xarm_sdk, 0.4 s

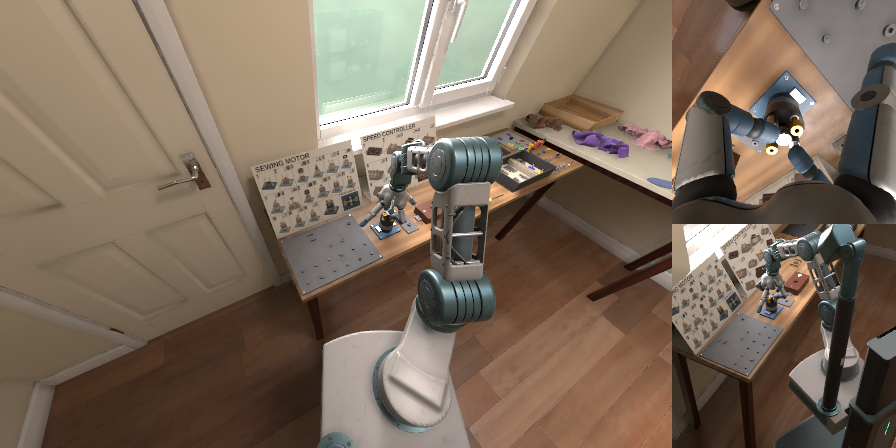R 620 -55 828, 6 1 -100, 89 45 6, 22, tips 0 -20 128, 124 0 138, 0 20 128, -123 0 138. Base. Head -1 50. Camera 17 162 1498, 64 -1 -77, -1 -100 0
arm.set_servo_cartesian([620.0, -55.5, 827.7, 176.7, 1.2, 116.5])
arm.set_gripper_position(115)
arm.move_thumb(0.0, -20.5, 127.6)
arm.move_index(123.7, 0.0, 138.5)
arm.move_middle(0.0, 20.2, 127.6)
arm.move_ring(-123.3, 0.0, 138.3)
base.move(0.0, 0.0, 0.0)
head.move(-0.7, 50.1)

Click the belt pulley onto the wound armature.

arm.set_servo_cartesian([616.7, -61.6, 887.4, 177.1, 1.0, 116.5])
arm.set_gripper_position(234)
arm.move_thumb(0.0, -31.7, 127.6)
arm.move_index(124.3, 0.0, 137.7)
arm.move_middle(0.0, 31.5, 127.6)
arm.move_ring(-123.1, 0.0, 138.5)
base.move(0.2, 0.0, 0.0)
